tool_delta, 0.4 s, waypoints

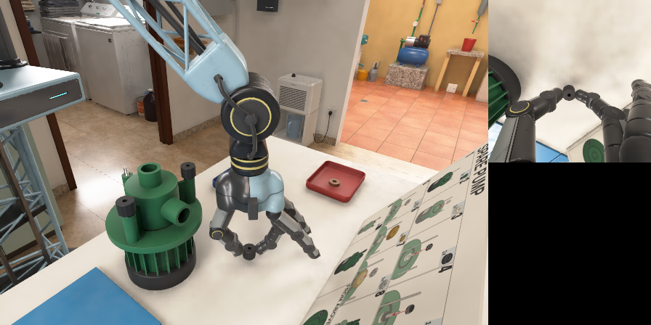R 24 427 416, 4 100 1, 100 -4 7, 20, tips 0 -23 175, 30 113 166, 0 20 177, -30 114 165. Base. Camera 467, 2 51 86, 100 -3 0

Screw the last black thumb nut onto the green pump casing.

R500501445500500498485t500514495i500486508m500480493r500487508 B500500500
